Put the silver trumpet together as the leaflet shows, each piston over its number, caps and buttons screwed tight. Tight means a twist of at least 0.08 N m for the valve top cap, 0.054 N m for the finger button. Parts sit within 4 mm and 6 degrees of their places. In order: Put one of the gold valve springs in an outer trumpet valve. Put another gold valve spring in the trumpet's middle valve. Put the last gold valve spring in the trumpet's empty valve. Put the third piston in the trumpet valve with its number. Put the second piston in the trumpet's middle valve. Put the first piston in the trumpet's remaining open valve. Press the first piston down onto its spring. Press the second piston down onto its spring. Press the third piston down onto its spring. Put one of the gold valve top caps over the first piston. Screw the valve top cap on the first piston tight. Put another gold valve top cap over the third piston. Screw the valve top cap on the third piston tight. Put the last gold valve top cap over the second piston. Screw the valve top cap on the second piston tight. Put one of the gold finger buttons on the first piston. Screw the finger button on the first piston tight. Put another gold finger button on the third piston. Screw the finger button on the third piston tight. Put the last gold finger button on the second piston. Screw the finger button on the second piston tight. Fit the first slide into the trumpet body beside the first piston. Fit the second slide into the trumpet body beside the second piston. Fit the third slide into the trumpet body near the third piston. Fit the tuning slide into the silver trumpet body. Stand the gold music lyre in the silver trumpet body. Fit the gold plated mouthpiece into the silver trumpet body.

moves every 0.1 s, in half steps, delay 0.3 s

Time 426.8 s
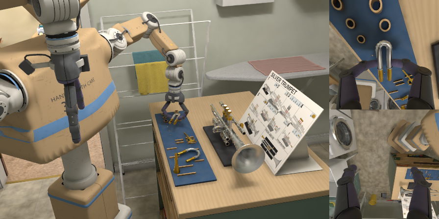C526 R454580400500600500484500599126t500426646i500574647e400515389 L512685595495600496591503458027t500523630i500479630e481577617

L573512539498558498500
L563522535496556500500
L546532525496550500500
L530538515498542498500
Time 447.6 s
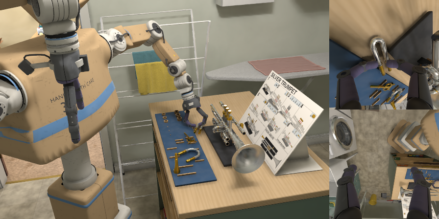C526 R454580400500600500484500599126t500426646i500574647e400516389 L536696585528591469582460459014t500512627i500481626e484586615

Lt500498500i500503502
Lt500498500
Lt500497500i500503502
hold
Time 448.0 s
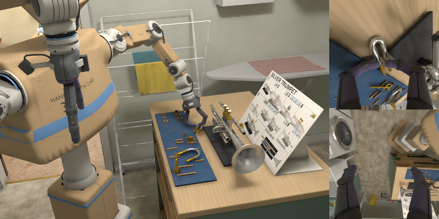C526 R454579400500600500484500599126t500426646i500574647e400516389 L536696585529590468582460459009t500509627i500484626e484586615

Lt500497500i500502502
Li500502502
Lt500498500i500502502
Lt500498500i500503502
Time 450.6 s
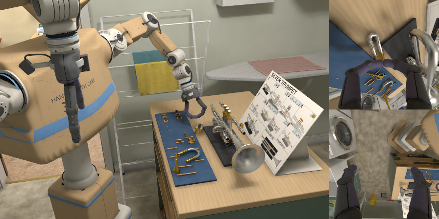C526 R455579400500600500484500599126t500426646i500574647e400516389 L535681586529591471590464475000t500505630i500490631e479575618

L498486504494446518500t500497498i500503497
L500492504494446518500i500503497
L500496504494444518500
L498498502496444516500i500503499
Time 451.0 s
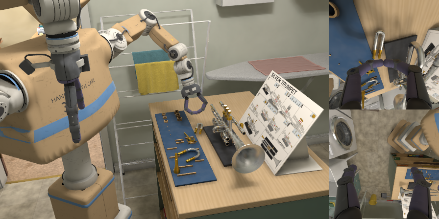C526 R455579400500600500484500599126t500426646i500574647e400516389 L535677587526594478595479521000t500505630i500492630e478573618

L498500502496444514500
L498504502496444512500
L498508504496442514500
L498512504498444512500t500498499
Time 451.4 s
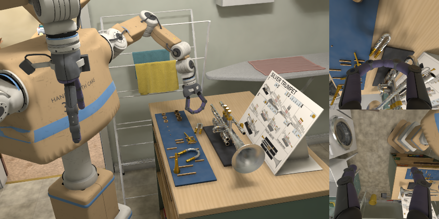C526 R455579400500600500484500599126t500426646i500574647e400516389 L536677588523596484583490554000t500505630i500492631e480575617

L500516504498444510500
L500522500498444510500
L498528502498446508500i500503498
L498526500500458506500
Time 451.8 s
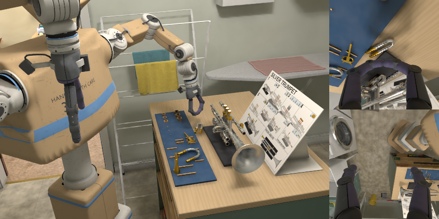C526 R455579400500600500484500599126t500426646i500574647e400516389 L536681589519598490554498584000t500505630i500492631e483579616

L496520500500472504500t500499499
L498510498500486502500i500502499
L498504500
L498500498500498500500
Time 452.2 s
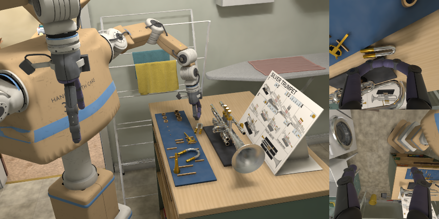C526 R455579400500600500484500599126t500426646i500574647e400516389 L536687590516599495524501597000t500505630i500492630e486584614

hold
hold
hold
hold
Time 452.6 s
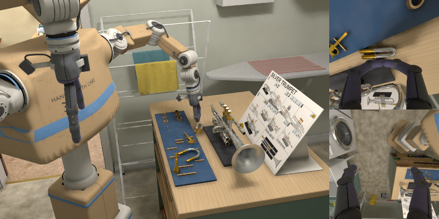C526 R455579400500600500484500599126t500426646i500574647e400516389 L536688590516599496522501598000t500505630i500492630e487585614

L498512498502500498500
L498528494
L498534494
L500532494
L498524496
L498514496500498498500
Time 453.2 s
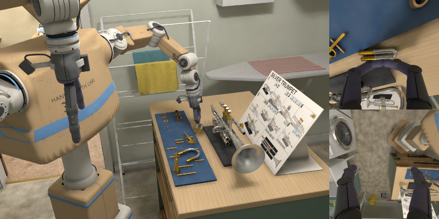C526 R455579400500600500484500599126t500426646i500574647e400516389 L536692589517599496522500598000t500505630i500492630e488588612

L498510502
L498508504
L496506510t500497498i500505497
L498506518t500494497i500509496
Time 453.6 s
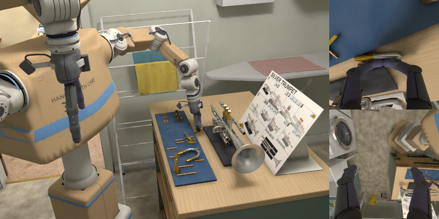C526 R455579400500600500484500599126t500426646i500574647e400516389 L537697589517598497521500598000t500505630i500492630e489591611

L498506522i500509496
L498506524i500509496
L498504526
L501504530i500510496
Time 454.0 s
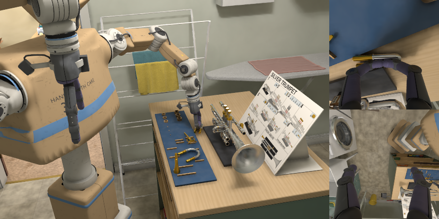C526 R454580399500600500484500599126t500426646i500574647e400516389 L537698591517598496521500598000t500504628i500492629e489591611

L501502530502500500500
L501500530
L501500530
L501500530t500495497
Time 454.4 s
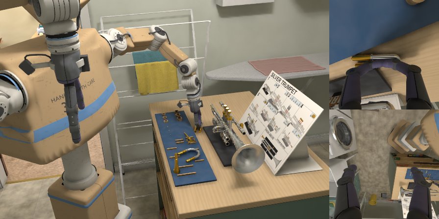C526 R454580400500600500484500599126t500426646i500574647e400516389 L538698596517598496521500598000t500503628i500492629e488590612

L501500530
L500500528
L498494522
L498486516
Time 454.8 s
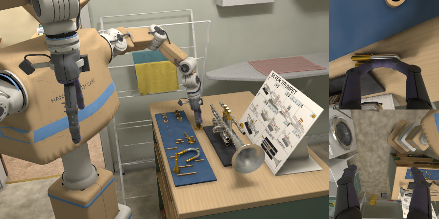C526 R455580400500600500484500599126t500426646i500574647e400516389 L538698602517598497521500598000t500503629i500492629e488590612

L498474508t500496498i500508497
L498464500i500507497
L498464498i500508496
L498470498t500495496i500509495
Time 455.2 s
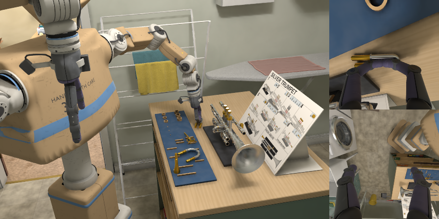C526 R455579400500600500484500599126t500426646i500574647e400516389 L539697606517598497521500598000t500504629i500492629e487588613

L496482500t500494496i500510495
L498490500
hold
L498494498t500498498i500504498
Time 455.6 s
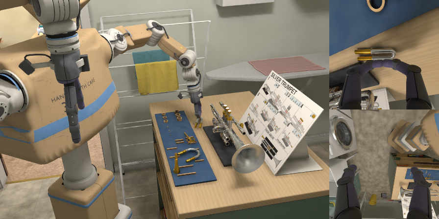C526 R454579400500600500484500599126t500426646i500574647e400516389 L539691606517598497521499598000t500504630i500492630e485584614

Lt500500499i500502499
hold
Li500502499
hold
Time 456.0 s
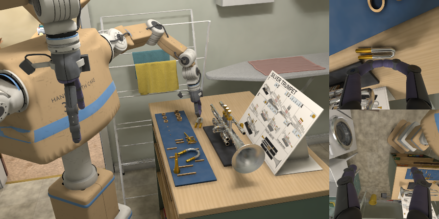C526 R455579400500600500484500599126t500426646i500574647e400516389 L539690606517598497521499598000t500505630i500492630e485584614

hold
L496494498504518502500t500501499i500499499
L496492498506538504500t500511502i500490501
L498492498508550504500t500522502i500480501
L496494498508554504500t500524501i500478501
L496494496508556504500i500485500
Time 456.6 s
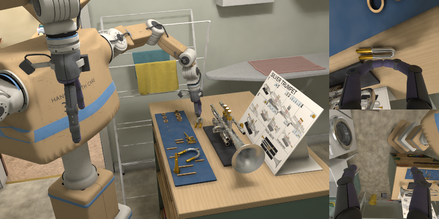C526 R455579400500600500484500599126t500426646i500574647e400516389 L539690606516599497530498595000t500507629i500491630e486585614

L496492494508558504500
L496492494506558506500t500501499
L496492496506558506500
L496494496506558504500i500501500
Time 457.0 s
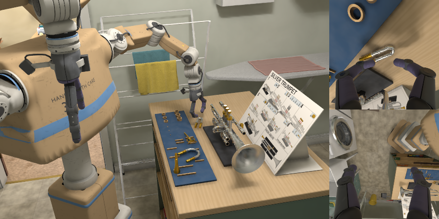C526 R455579400500600500484500599126t500426646i500574647e400516389 L538689605511599497570494571046t500532631i500469631e487586613

L498494494504560504500
L496494494504558506500
L496494496504558506500
L496496496502558504500
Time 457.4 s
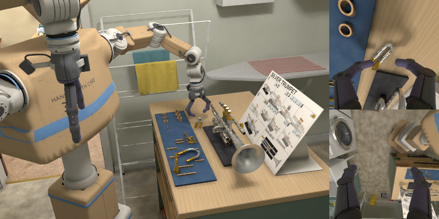C526 R455579400500600500484500599126t500426646i500574647e400516389 L538688605507600497592495540046t500532630i500469631e489587612

L496496496502556504500e514502490
L498498498502544504500
L498498498500530502500
L496498498500516502500
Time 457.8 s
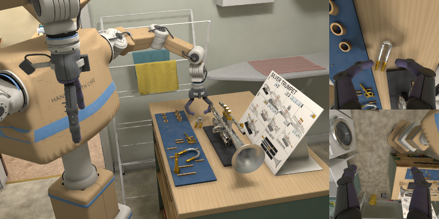C526 R455579400500600500484500599126t500426646i500574647e400516389 L537688604501600498600499492045t500532630i500470631e491589610

hold
L498496500500502500500
hold
hold
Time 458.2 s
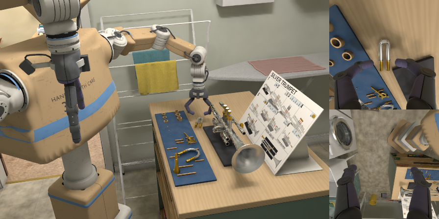C526 R455580400500600500484500599126t500426646i500574647e400516389 L538688604499600498597500478045t500532630i500470631e492589609

hold
hold
L496512498
L498526498
L498530498
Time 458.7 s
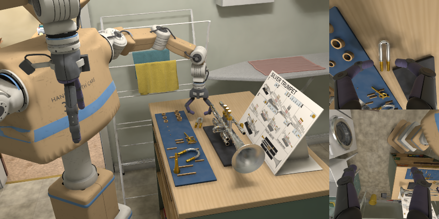C526 R455579400500600500484500599126t500426646i500574647e400516389 L538688604499600498597500477045t500532630i500470631e492589609

L498528498
L498526498
L498522498
L496514498
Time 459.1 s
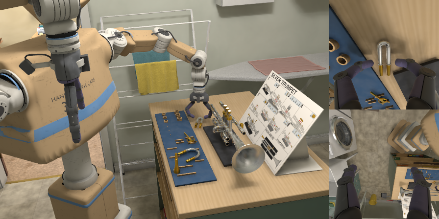C526 R455579400500600500484500599126t500426646i500574647e400516389 L538695604499600497597500477045t500532630i500470631e494593607

L496508500
L498504498
hold
hold
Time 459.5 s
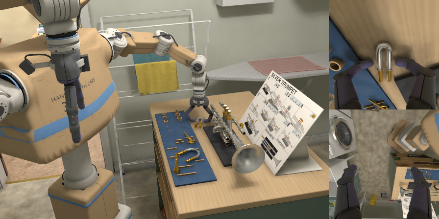C526 R455579400500600500484500599126t500426646i500574647e400516389 L538699604499600498597500477045t500532630i500470631e495595606

Lt500497500i500505500
hold
Lt500494500i500505500
Lt500494500i500505500
Li500505500
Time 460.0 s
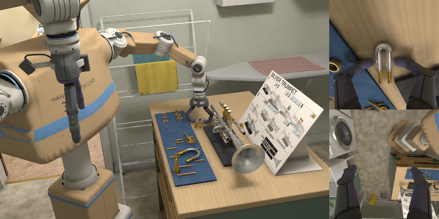C526 R455579400500600500484500599126t500426646i500574647e400516389 L538700603499600498597500477040t500529630i500473631e495596605

Lt500497500i500505500
Lt500502499i500502499
Lt500500499i500505498
Lt500497498i500508496
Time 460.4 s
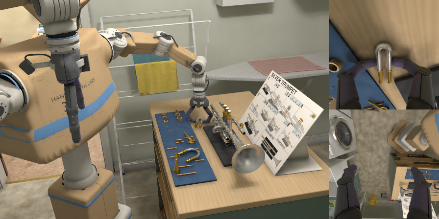C526 R455579400500600500484500599126t500426646i500574647e400516389 L538700603499600498597500477031t500525630i500477631e495596605

Lt500495498i500508496
Lt500493498i500509497
Lt500493498
hold
hold
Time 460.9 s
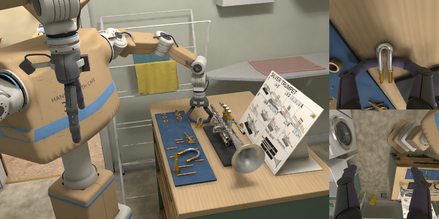C526 R455579400500600500484500599126t500426646i500574647e400516389 L538700603499600498597500477028t500525630i500480630e495596605

L496486500
L496476500
L498466500
L498456500
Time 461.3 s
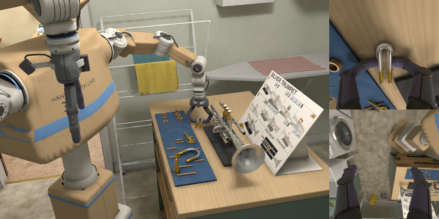C526 R455580400500600500484500599126t500426646i500574647e400516389 L538699603499600498597500477028t500524630i500480631e495595606

L496452500
L498450500500502500500
L498446500500506500500
L498440500500512500500
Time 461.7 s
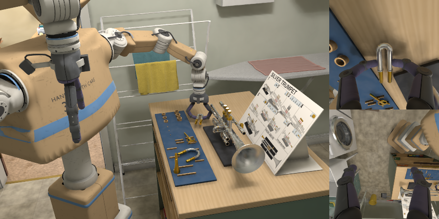C526 R455579400500600500484500599126t500426646i500574647e400516389 L538692604500600498597500477028t500524630i500480631e493591608

L494434502498526502500
L494434504498540502500
L494452506498550504500
L492480508498556504500
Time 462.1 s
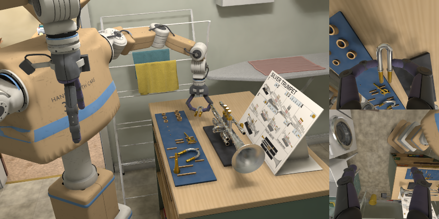C526 R455579400500600500484500599126t500426646i500574647e400516389 L538681604499600498596500471028t500524630i500480631e490585611

L492512510496560504500
L492536510496558504500
L492556508496552502500
L492568506496544502500
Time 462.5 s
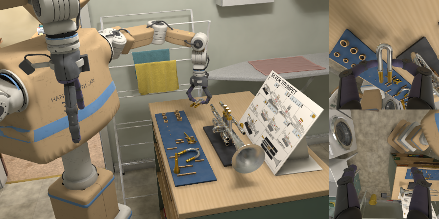C526 R455579400500600500484500599126t500426646i500574647e400516389 L537674606495600497574501433028t500524630i500480631e491585611

L494570504498532500500
L496560502498520500500
L496548500500510500500
L498534498500504498500
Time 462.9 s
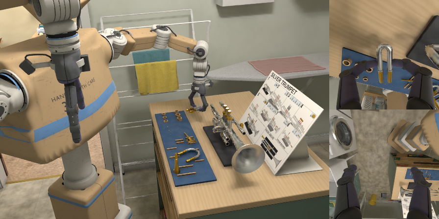C526 R455579400500600500484500599126t500426646i500574647e400516389 L536687608492600496550500413028t500524630i500480631e495592606

L498522498
L496512500
L496504500
hold
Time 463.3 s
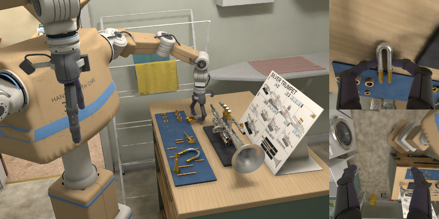C526 R455579400500600500484500599126t500426646i500574647e400516389 L536698608492600495543499410028t500524630i500480631e497597603

hold
hold
hold
hold
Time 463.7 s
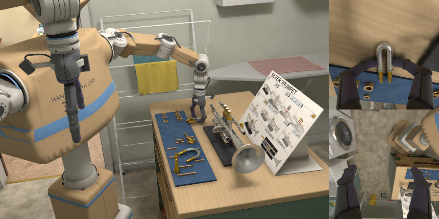C526 R455579400500600500484500599126t500426646i500574647e400516389 L536699608492600495543499410028t500524630i500480631e497598603

L496496498
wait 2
Lt500495498i500507497
Lt500498499i500502499
Lt500501500i500499500
Lt500503500i500497500
Lt500505500i500495500
Lt500507500i500492499
Lt500503500i500494500
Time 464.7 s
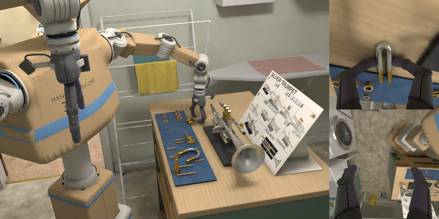C526 R455579400500600500484500599126t500426646i500574647e400516389 L536699608492600495543499410031t500525630i500478631e497597603

Li500497500
L496494498
L496484498t500499500
L498472500
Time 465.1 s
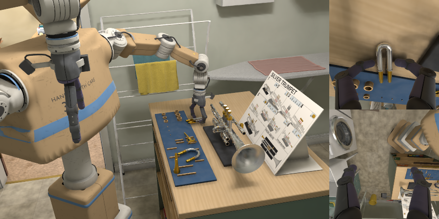C526 R455579400500600500484500599126t500426646i500574647e400516389 L536699608492600495543499410043t500531630i500471630e497597603

L498464500
L498462500
L496468500502500496500
L496478496504500492500
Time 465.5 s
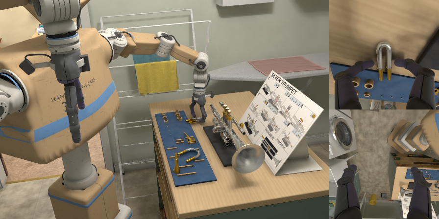C526 R455579400500600500484500599126t500426646i500574647e400516389 L536694608492600496543499410042t500530630i500471631e496595605

L494486498
hold
hold
hold
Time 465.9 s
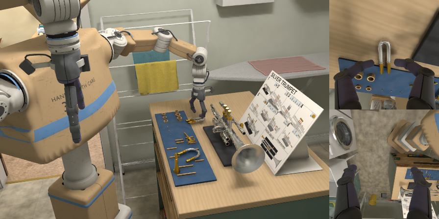C526 R455579400500600500484500599126t500426646i500574647e400516389 L536690608496600497543500410042t500530630i500471631e493591608

Lt500502502i500498502
Lt500510509i500489510
Lt500524516i500473516
Lt500538513i500467513
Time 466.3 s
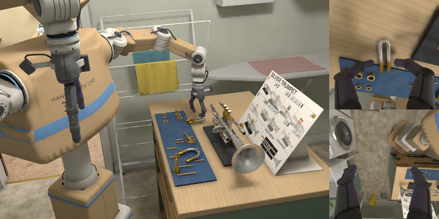C526 R455580400500600500484500599126t500426646i500574647e400516389 L536690608496600497544499410043t500530631i500470631e493590608

Lt500529506i500472506
Lt500518500i500481500
Lt500508499
hold
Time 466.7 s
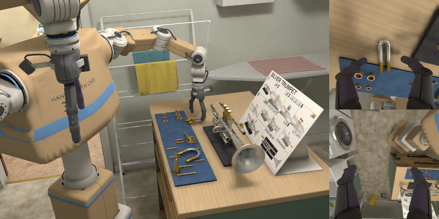C526 R455579400500600500484500599126t500426646i500574647e400516389 L536690608496600497544499410106t500562647i500440647e493590608

hold
L498496498t500499500i500501500
L496494498502500498500t500487500i500513500
L496492498502500496500
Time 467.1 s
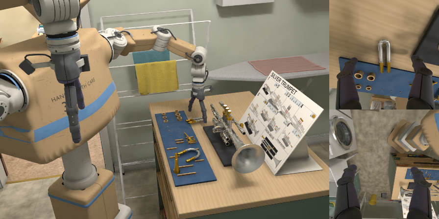C526 R455579400500600500484500599126t500426646i500574647e400516389 L536690608496600497544499410126t500575646i500426646e493590608

L494490498504500494500t500490500i500512500
L492490496504500492500t500493500i500512500
L494488498504500492500t500495500i500512500
L494488496502500492500t500495499i500512500
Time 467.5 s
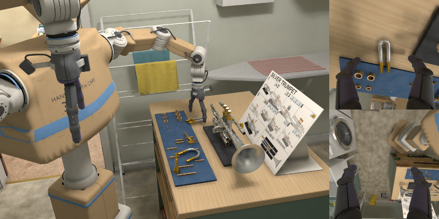C526 R455579400500600500484500599126t500426646i500574647e400516389 L536689608498600499544500410105t500562646i500440647e491589610

L492488496502500492500t500494499i500512500
L492490496504500492500t500492500i500512500
L492490498504500492500t500492500i500512500
L492488498504500492500t500491500i500512500
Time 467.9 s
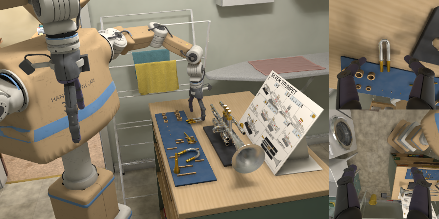C526 R455579400500600500484500599126t500426646i500574647e400516389 L535687607504600501544499410084t500554646i500454647e488585613

L492488496504500492500t500492500i500505500
L492490496504500492500t500492500i500505500
L494492496504500492500t500489500
L494492498504500492500t500499500i500504499
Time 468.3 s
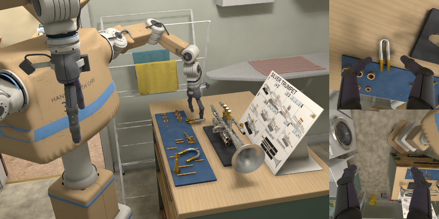C526 R455579400500600500484500599126t500426646i500574647e400516389 L534686607509599504544500410062t500545646i500466647e485582615

L494492498504500494500t500496499i500509498
L494492496502500494500t500499500i500501500
L494494498502500494500t500494499i500505499
L494494498502500494500t500496500i500496501
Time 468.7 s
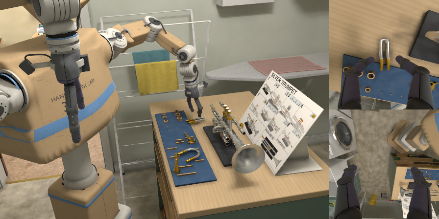C526 R455579400500600500484500599126t500426646i500574647e400516389 L533684606515599507544500410049t500537646i500472646e483580616

L496496498502500494500
L496496498502500494500t500499501
L496496498504500496500
L498498498502500496500
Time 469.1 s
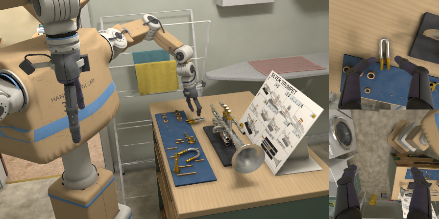C526 R455579400500600500484500599126t500426646i500574647e400516389 L533684606519598509544499410043t500532645i500473646e481578617

hold
L496498500502502498500
hold
L498498498500500498500
